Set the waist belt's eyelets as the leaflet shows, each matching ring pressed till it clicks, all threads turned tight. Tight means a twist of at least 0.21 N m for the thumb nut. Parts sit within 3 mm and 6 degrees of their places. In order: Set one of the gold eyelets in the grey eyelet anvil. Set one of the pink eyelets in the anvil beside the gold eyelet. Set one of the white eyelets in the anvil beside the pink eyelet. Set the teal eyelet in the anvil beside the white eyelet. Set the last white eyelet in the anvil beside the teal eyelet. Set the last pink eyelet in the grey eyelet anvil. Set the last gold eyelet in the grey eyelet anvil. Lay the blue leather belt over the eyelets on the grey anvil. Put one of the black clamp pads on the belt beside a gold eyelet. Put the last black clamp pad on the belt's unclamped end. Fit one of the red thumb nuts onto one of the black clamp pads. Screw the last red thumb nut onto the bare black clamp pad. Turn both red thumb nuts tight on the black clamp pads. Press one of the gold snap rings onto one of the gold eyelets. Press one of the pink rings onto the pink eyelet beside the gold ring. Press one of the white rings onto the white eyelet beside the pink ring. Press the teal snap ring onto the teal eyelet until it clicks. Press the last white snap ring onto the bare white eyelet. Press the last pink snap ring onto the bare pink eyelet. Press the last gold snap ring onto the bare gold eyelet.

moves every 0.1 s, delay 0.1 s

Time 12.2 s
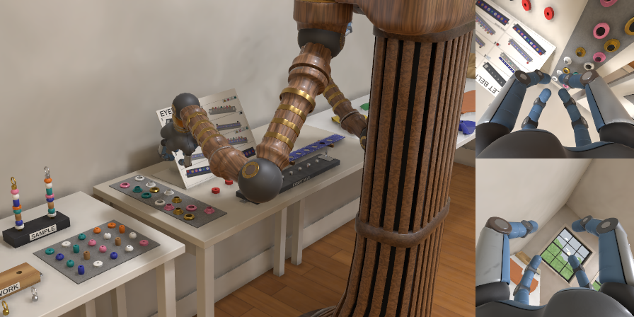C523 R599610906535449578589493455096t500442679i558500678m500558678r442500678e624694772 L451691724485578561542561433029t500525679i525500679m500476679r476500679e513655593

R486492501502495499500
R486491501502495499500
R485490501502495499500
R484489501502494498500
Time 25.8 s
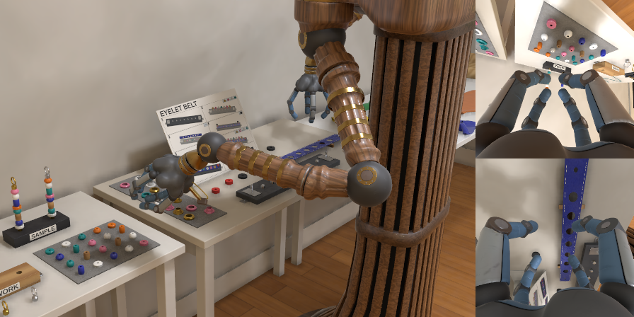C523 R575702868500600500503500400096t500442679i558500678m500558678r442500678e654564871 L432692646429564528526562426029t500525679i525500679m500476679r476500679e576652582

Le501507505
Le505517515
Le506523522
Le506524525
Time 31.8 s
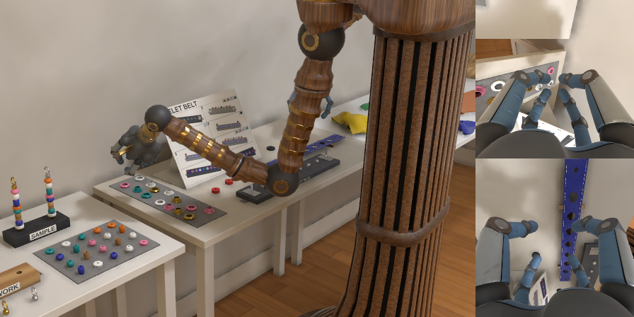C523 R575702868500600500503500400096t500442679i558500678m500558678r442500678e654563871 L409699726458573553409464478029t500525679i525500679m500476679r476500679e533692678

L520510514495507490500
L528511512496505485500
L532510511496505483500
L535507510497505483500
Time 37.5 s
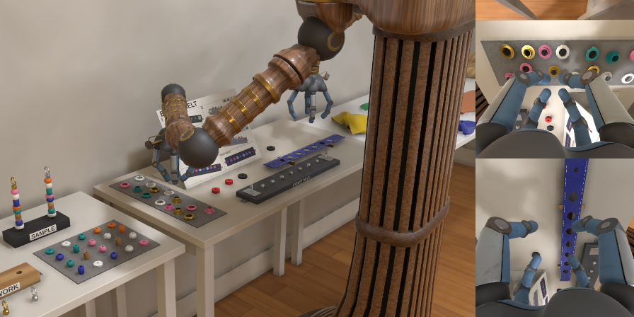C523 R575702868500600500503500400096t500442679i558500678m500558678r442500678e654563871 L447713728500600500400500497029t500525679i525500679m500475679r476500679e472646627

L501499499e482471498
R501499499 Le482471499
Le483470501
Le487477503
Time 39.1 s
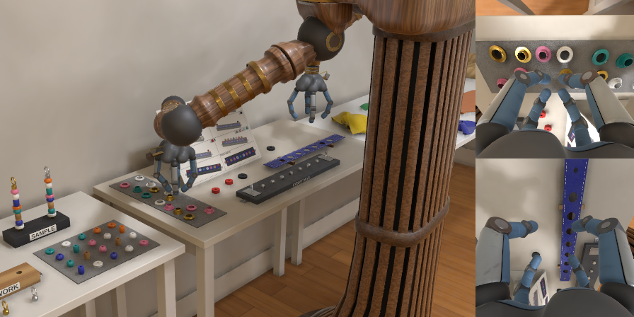C523 R575702868500600500503500400096t500442679i558500678m500558678r442500678e654563871 L447723729500600500400500497029t500525679i525500679m500475679r476500679e463632627

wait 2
L494499504500512500500
L487499509500523500500
L486499510500524500500
L489499508501520500500
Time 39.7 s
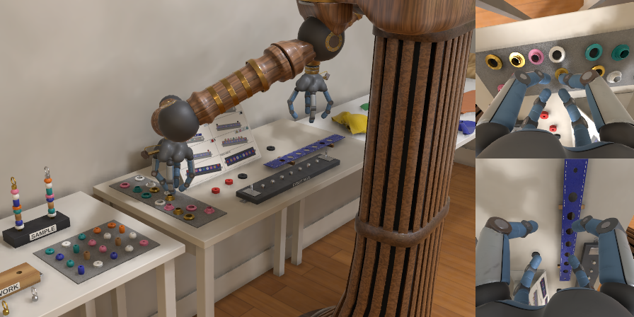C523 R575702868500600500503500400096t500442679i558500678m500558678r442500678e654563871 L444723731500600500401500515029t500525679i525500679m500475679r476500679e460629630

L494499504501511501500
hold
L501499499500501500500
L501499499
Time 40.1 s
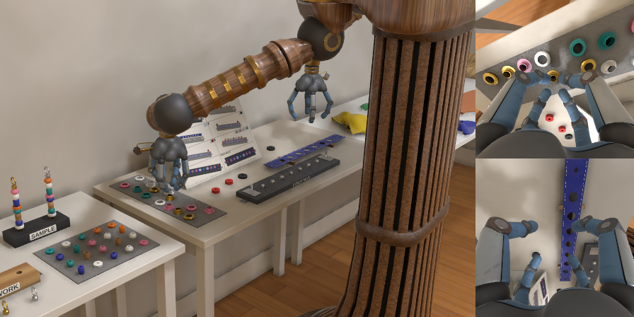C523 R575702868500600500503500400096t500442679i558500678m500558678r442500678e654563871 L441723733500600500406500533029t500525679i525500679m500475679r476500679e458626633

hold
hold
hold
hold
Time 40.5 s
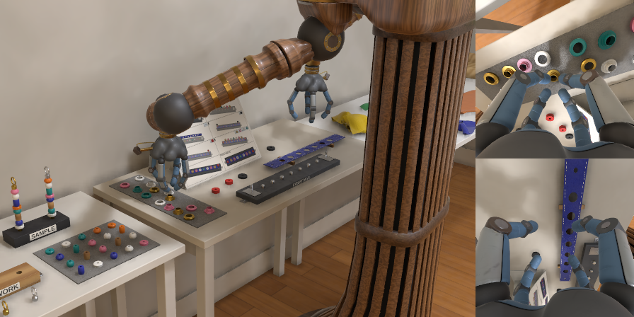C523 R575702868500600500503500400096t500442679i558500678m500558678r442500678e654563871 L441723734500600500406500534029t500525679i525500679m500475679r476500679e458626633

L500505497500499500500
L500510496
L500513497
L500514498
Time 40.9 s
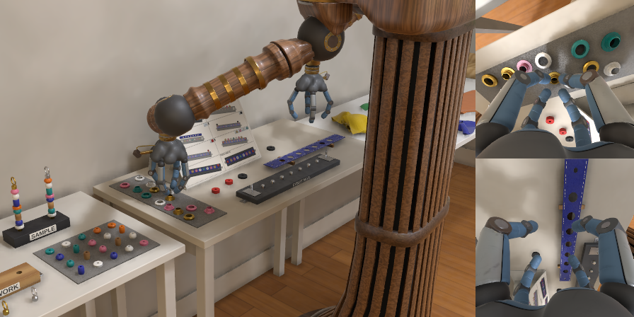C523 R575702868500600500503500400096t500442679i558500678m500558678r442500678e654563871 L441726733500600500406500533029t500525679i525500679m500475679r476500679e458627633

L501512499
L501509499t500497500i498500500m500502500r502500500
L501505499t500495500i496500500m500505500r505500500
L501503499t500495500i495500500
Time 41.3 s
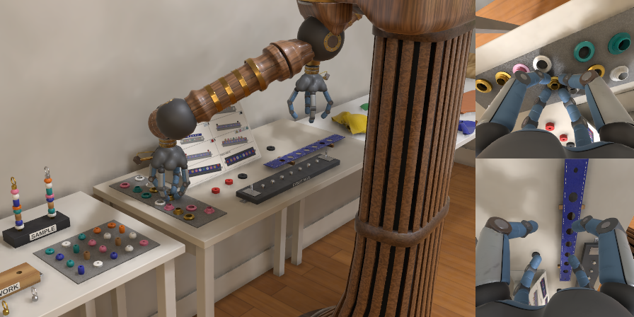C523 R575702868500600500503500400096t500442679i558500678m500558678r442500678e654563871 L441731733500600500406501533027t500523679i524500679m500476679r476500679e459630634

Lt500495500i495500500m500505500r505500500
Lt500495500i495500500m500505500r505500500
Lt500497500i494500500m500506500r506500500
Lt500500499i494500499m500506499r507500499
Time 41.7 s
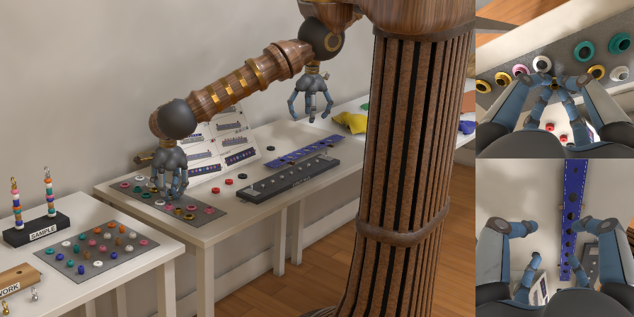C523 R575702868500600500503500400096t500442679i558500678m500558678r442500678e654563871 L441731733500600500406500533018t500518680i520500680m500481680r481500680e459630634

Lt500497498i497500498m500503498r503500498
Lt500493497i492500496m500507496r507499496
L500502499t500492497i490500495m500509495r509499495
L500495499i490500495
L501486499
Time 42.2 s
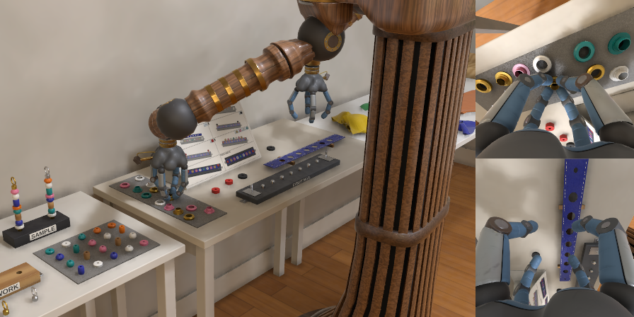C523 R575702868500600500503500400096t500442679i558500678m500558678r442500678e654563871 L441730733500600500406500533016t500517679i519500680m500481680r481500680e459630634

L504476499501499501500e495487497
L510472500500498500500e495487497
L524475504500496500500e498495500
L537481507500495500500
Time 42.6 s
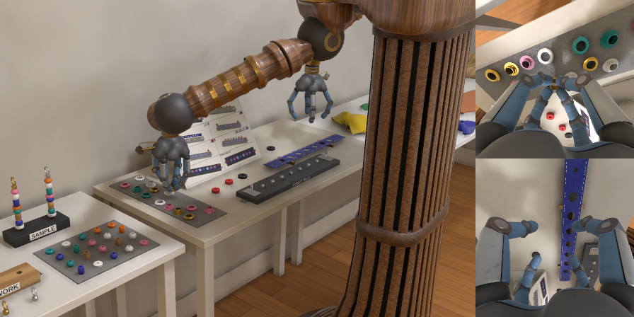C523 R575702868500600500503500400096t500442679i558500678m500558678r442500678e654563871 L444720733500600500405500530016t500517679i519500680m500481680r481499680e458626632

L545489509500494500500
L550496510500493499500
L552500510500494499500
L551500509500494499500
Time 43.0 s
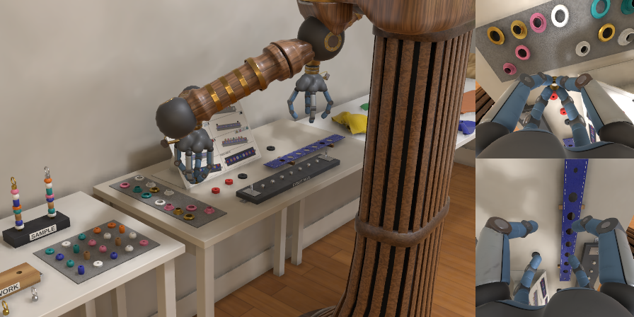C523 R575702868500600500503500400096t500442679i558500678m500558678r442500678e654563871 L465716737499600501402499521016t500517679i519500680m500481680r481499680e459629633

L550500509499493499500
L550500509499493500500
L551500510500494500500
L551500510500494499500
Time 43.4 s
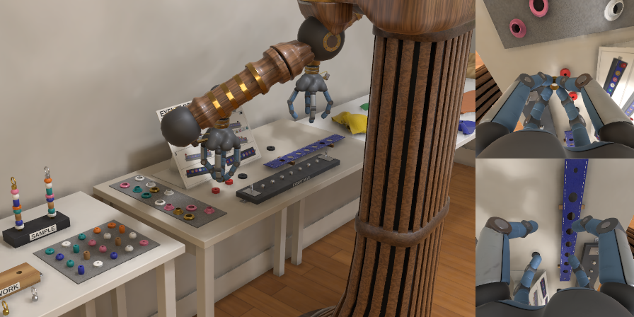C523 R575702868500600500503500400096t500442679i558500678m500558678r442500678e654563871 L487716742499600500401499511016t500517679i519500680m500481680r481499680e461637640

L551500509500494499500
L550500509500494500500
L545501508500494500500
L539502507500495499500
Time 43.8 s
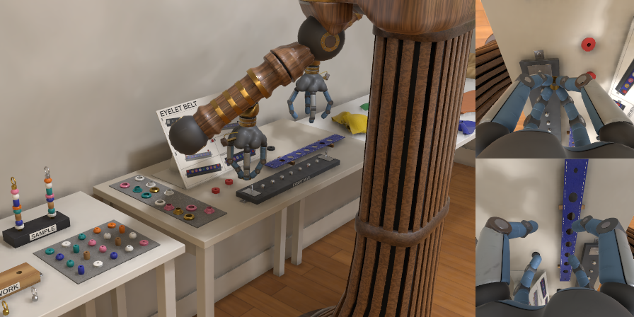C523 R575702868500600500503500400096t500442679i558500678m500558678r442500678e654563871 L510717747499600500400499501016t500517679i519500680m500481680r481499680e465647651

L531505505500497499500
L523508503
L512509501501499500500
L504509499
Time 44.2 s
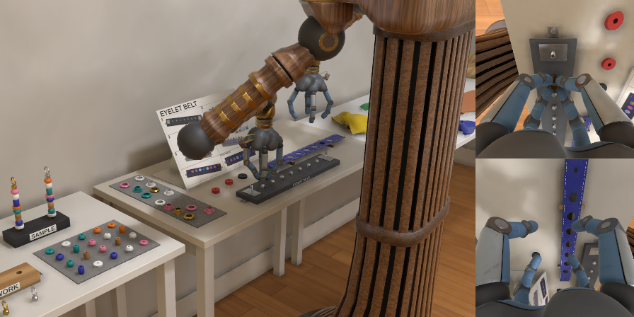C523 R575702868500600500503500400096t500442679i558500678m500558678r442500678e654563871 L522719749500600500400500497016t500517679i519500680m500481680r481499680e470654659

hold
L500501499
L500500499
hold
hold
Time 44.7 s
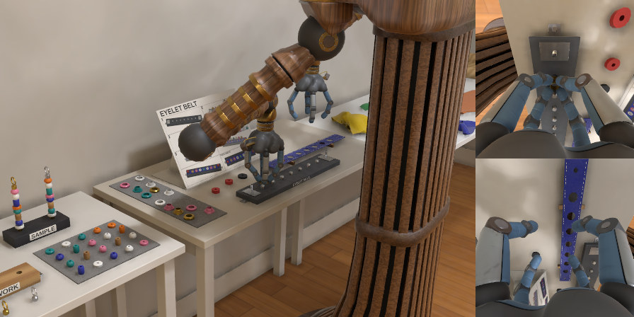C523 R575702868500600500503500400096t500442679i558500678m500558678r442500678e654563871 L523721749500600500400500496016t500517679i519500680m500481680r481499680e471655658

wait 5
L499499499
hold
L500500498
hold
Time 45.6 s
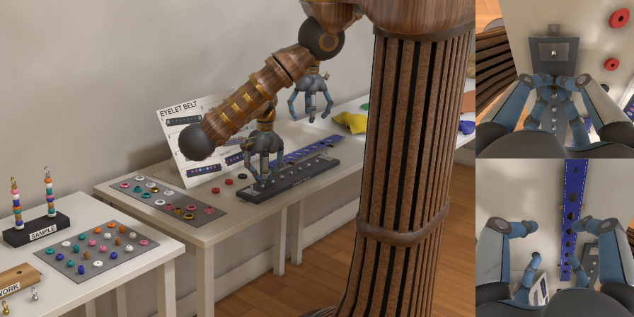C523 R575702868500600500503500400096t500442679i558500678m500558678r442500678e654563871 L522721749500600500400500496016t500517679i519500680m500481680r481499680e471655658

hold
hold
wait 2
L500503498
L499506497499501500500
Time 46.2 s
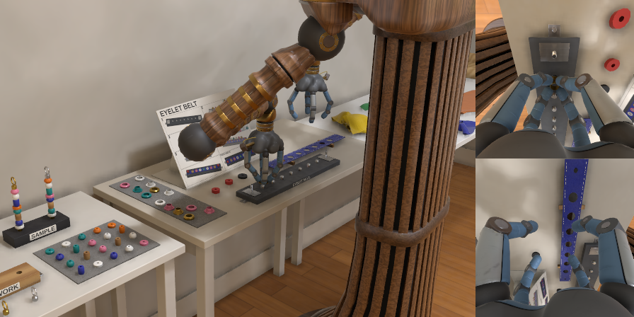C523 R575702868500600500503500400096t500442679i558500678m500558678r442500678e654563871 L522722749500600501400500496016t500517679i519500680m500481680r481499680e471655658

L499506497
L500505499
L500504499
L500504499
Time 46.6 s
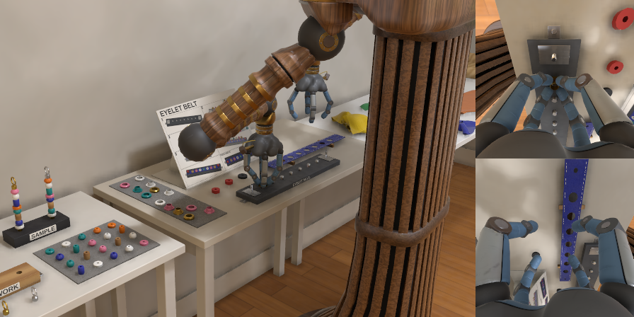C523 R575702868500600500503500400096t500442679i558500678m500558678r442500678e654563871 L522725749500600499400500497016t500517679i519500680m500481680r481499680e471655658

L500504499
L501504499e503504498
L500503498
L500502498
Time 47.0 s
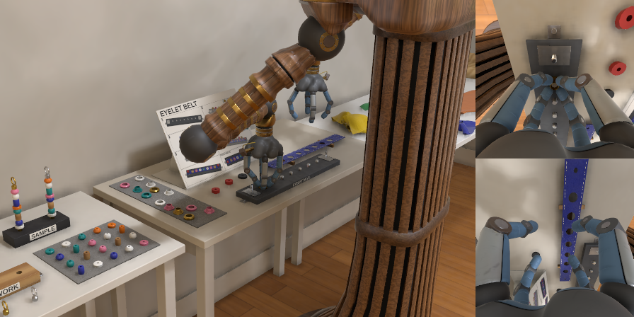C523 R575702868500600500503500400096t500442679i558500678m500558678r442500678e654563871 L522726749500600499400500497016t500517679i519500680m501481680r481499680e472656658

L500502499
hold
hold
L500501499t500495497i492500495m499508495r508501495
L500500499t500500498i497500497m499503497r502501497
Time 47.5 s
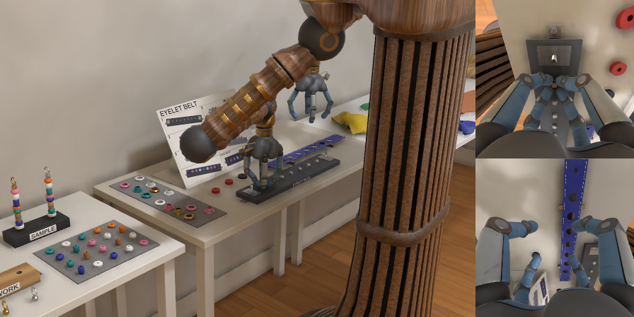C523 R575702868500600500503500400096t500442679i558500678m500558678r442500678e654563871 L522726748500600500400500497016t500517679i519500680m501481680r481499680e472656657

Lt500506500i503500499m499496499r496501499
L500498498t500507500i505500500m499494500r494501500
L500486498t500507500i506500500m500494500r494500500
L497474495t500503500i504500500
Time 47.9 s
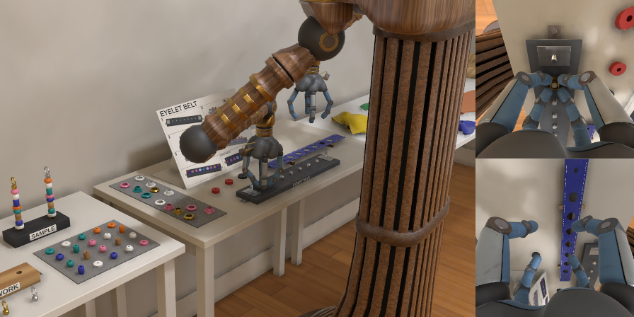C523 R575702868500600500503500400096t500442679i558500678m500558678r442500678e654563871 L522726748500600499400500497026t500523679i522500679m500477679r477500679e472656657

L486473486m500499500r499500500
L473479476
L466488469
L464495467e496479454
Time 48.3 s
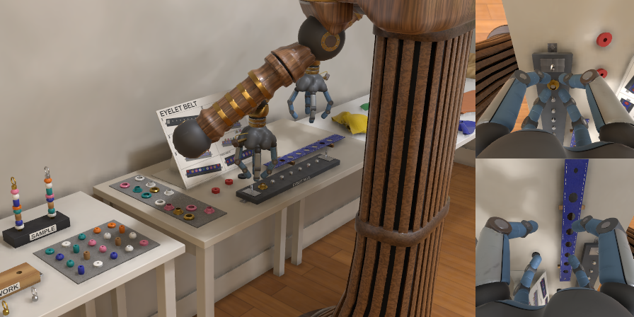C523 R575702868500600500503500400096t500442679i558500678m500558678r442500678e654563871 L514715741500600500400500497030t500525679i525500679m500475679r475500679e468650651

L464498467
L464499467
L464500467
L464500467
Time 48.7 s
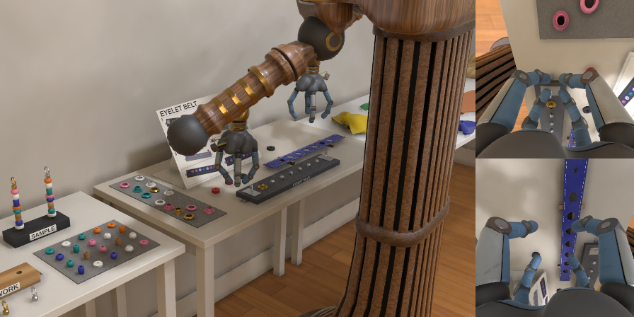C523 R575702868500600500503500400096t500442679i558500678m500558678r442500678e654563871 L499715729500600500400500497030t500525679i525500679m500475679r475500679e467640630

L464501467
L464502468e509481466
L469507473
L476512479
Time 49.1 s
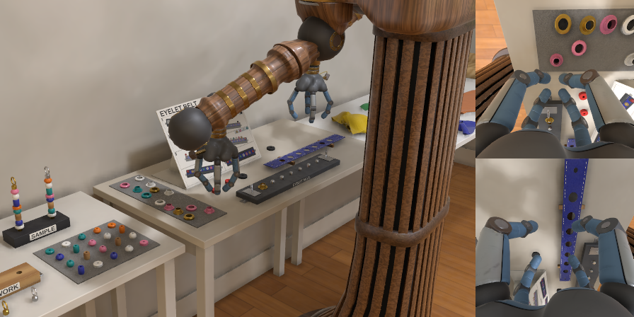C523 R575702868500600500503500400096t500442679i558500678m500558678r442500678e654563871 L481716713500600500400500497030t500525679i525500679m500475679r475500679e469629612

L488514488500499501500
L497513496
L500508499
hold
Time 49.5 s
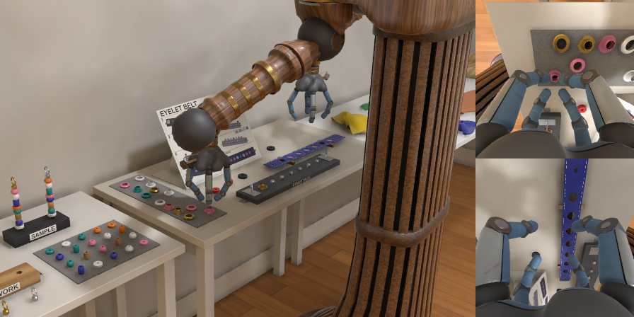C523 R575702868500600500503500400096t500442679i558500678m500558678r442500678e654563871 L476722709500600500400500496030t500525679i525500679m500475679r475500679e472628607

hold
hold
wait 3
L502500500
hold
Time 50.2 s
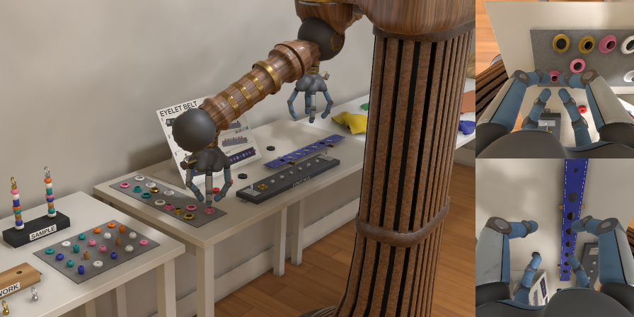C523 R575702868500600500503500400096t500442679i558500678m500558678r442500678e654563871 L476722709500600500400500496030t500525679i525500679m500475679r475500679e472628607

hold
hold
L501505499
L501511499
L501513499
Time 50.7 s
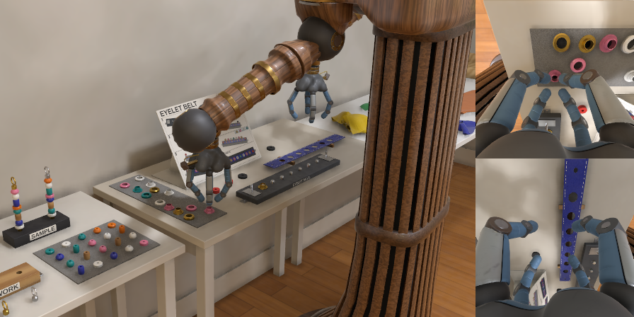C523 R575702868500600500503500400096t500442679i558500678m500558678r442500678e654563871 L476723709500600500400500496030t500525679i525500679m500475679r475500679e472629608

L500513499
L500512499
L501509499t500497500i498500500m500503500r502500500
L501506499t500495500i495500500m500505500r504500500
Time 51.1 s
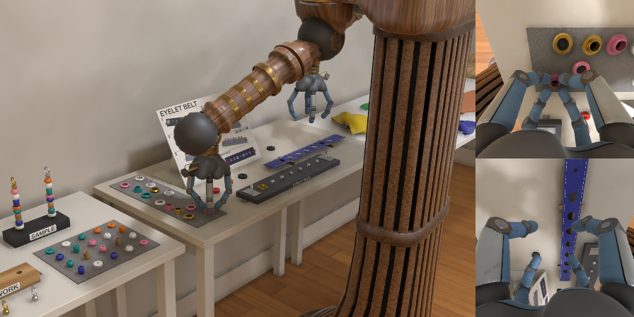C523 R575702868500600500503500400096t500442679i558500678m500558678r442500678e654563871 L476729709500600500400500496030t500525679i525500679m500475679r475500679e473631609

L500504500t500495500m500505500r504500500
Lt500495500i495500500m500506500r505500500
L501500499t500495500i495500500m500506500r505500500
Lt500495500i495500500m500506500r505500500
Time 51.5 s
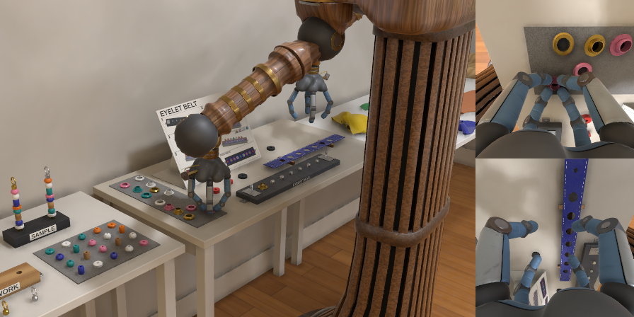C523 R575702868500600500503500400096t500442679i558500678m500558678r442500678e654563871 L476731709500600500400500496020t500520679i521500679m500480679r480500679e473632609

Lt500500499i499500500m500507499r502500500
Lt500496498i496499498m500504498r503500498
Lt500493496i492499495m500508495r508500495
L500500499t500491496i491499495m500508495
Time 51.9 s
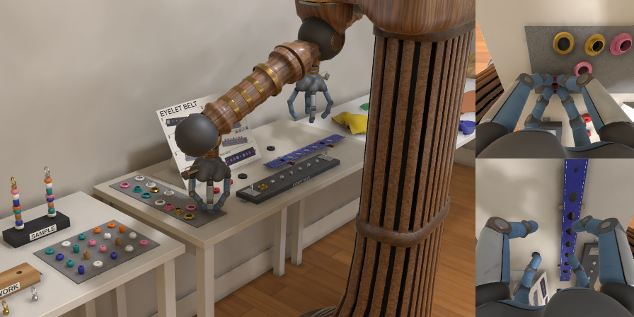C523 R575702868500600500503500400096t500442679i558500678m500558678r442500678e654563871 L477730709500600500400500496017t500520680i519501680m500483680r481500680e473632609

L500493499m500509495r509500496
L501484500t500493497
L504476502
L509472506
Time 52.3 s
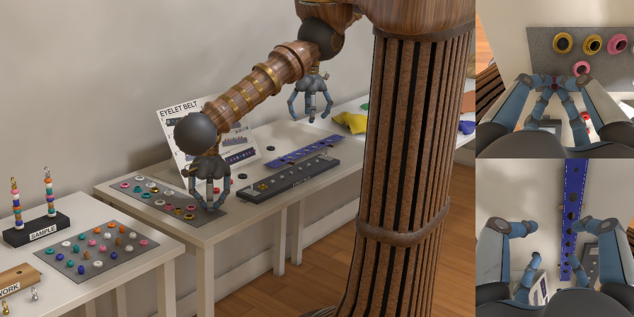C523 R575702868500600500503500400096t500442679i558500678m500558678r442500678e654563871 L477727709500600500400500496016t500517679i519499679m499482680r481500680e473631609

L518475516e492504515
L529482527500501499500
L535490533
L538495535
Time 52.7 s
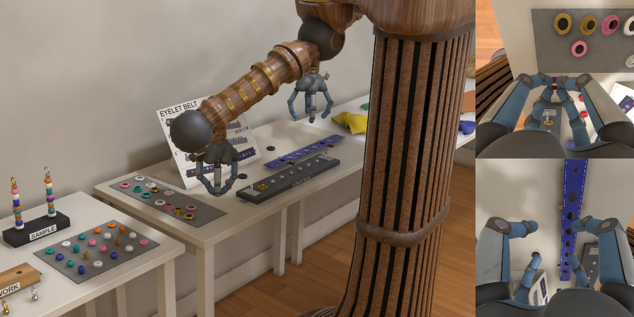C523 R575702868500600500503500400096t500442679i558500678m500558678r442500678e654563871 L484717717500600500400500497016t500517679i519499679m499482680r481500680e469632614

L539497536
L539499535e497527548
L540500534e501528549
L540500534e504526550
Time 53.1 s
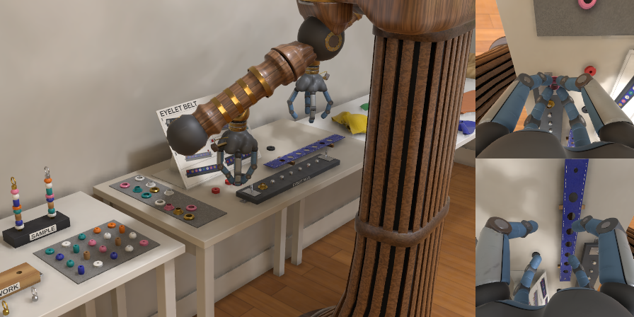C523 R575702868500600500503500400096t500442679i558500678m500558678r442500678e654563871 L501715733500600500400500497016t500517679i519499679m499482680r481500680e466642635

L540500533
L539501532
L536502529501500500500
L532504525
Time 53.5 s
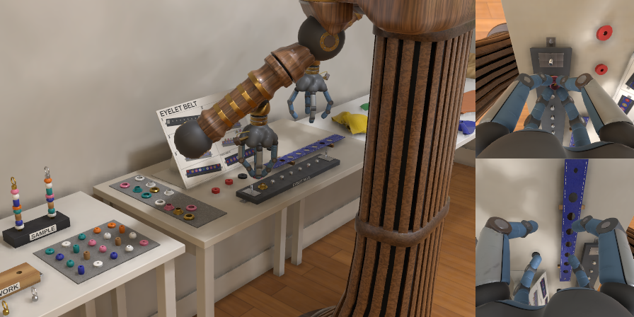C523 R575702868500600500503500400096t500442679i558500678m500558678r442500678e654563871 L519716748500600499400500497016t500517679i519499679m499482680r481500680e469653658

L526507519
L519509514
L510509507
L503509501
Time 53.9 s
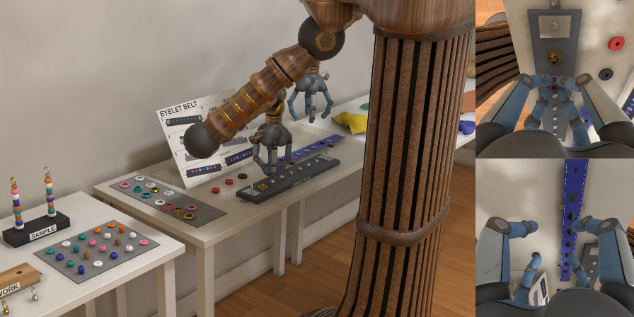C523 R575702868500600500503500400096t500442679i558500678m500558678r442500678e654563871 L531719758500600499400500497016t500517679i519499679m499482680r481500680e474659672

hold
L499501499
L500500499
hold
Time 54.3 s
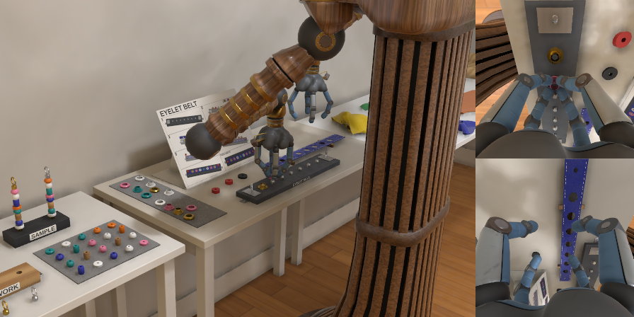C523 R575702868500600500503500400096t500442679i558500678m500558678r442500678e654563871 L532721758500600500400500497016t500517679i519499679m499482680r481500680e474660672

hold
L500503498
L500506498
L500507498
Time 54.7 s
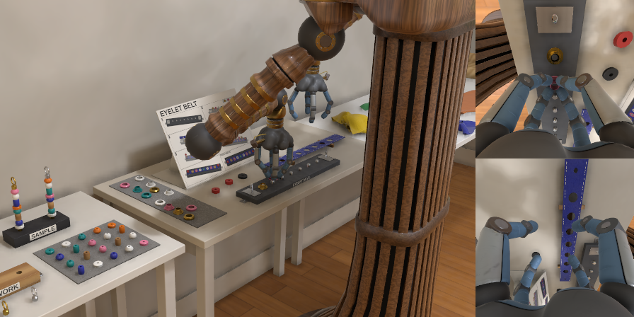C523 R575702868500600500503500400096t500442679i558500678m500558678r442500678e654563871 L532722758500600500400500497016t500517679i519499679m499482680r481500680e474660671

L500507498
L500506499
L500505499e503504499
L500505499
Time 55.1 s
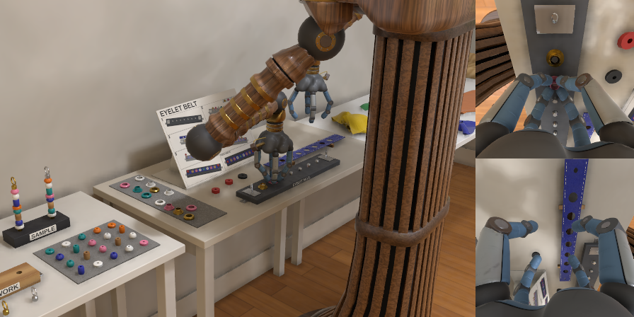C523 R575702868500600500503500400096t500442679i558500678m500558678r442500678e654563871 L531725758500600500400500497016t500517679i519499679m499482680r481500680e475660671

L500503499
L500501499
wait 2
Lt500495497i492500496m501509495r507500496
Lt500500498i498500497m501503497r502500497
